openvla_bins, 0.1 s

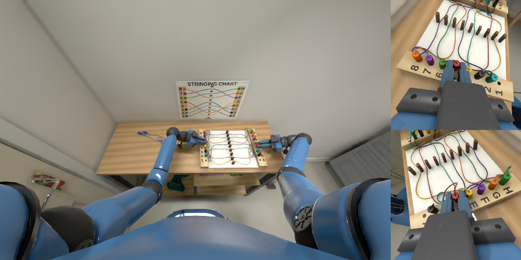R 411 97 841, -79 19 58, 25 -77 59, 15. L 54 76 858, 81 25 53, 15 79 -60, 14. Base. Camera 1597, 0 -61 -80

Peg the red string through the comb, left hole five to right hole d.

128 128 128 128 128 128 0 128 128 128 128 128 128 0 128 128 128
